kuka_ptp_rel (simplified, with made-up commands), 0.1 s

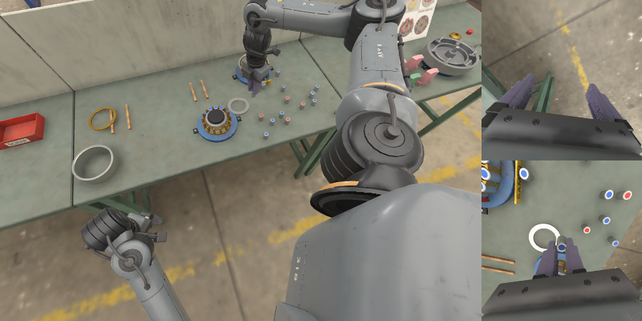R joints 90 96 -100 87 -80 1 19, 303 -664 128, 0 0 -100, -88 48 0, 18. L joints 22 -10 -37 90 13 -115 26, 462 -35 85, 0 0 -100, 0 100 0, 94. Torso joints 447. Base. Head -73 64. Camera 178 -59 739, 12 -42 -90, -96 -29 0

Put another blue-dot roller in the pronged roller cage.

R: PTP_REL {A1 -0.40, A2 -2.77, A3 0.39, A4 0.02, A5 0.02, A6 -0.05, A7 2.80}
R: GRIP(8.6)
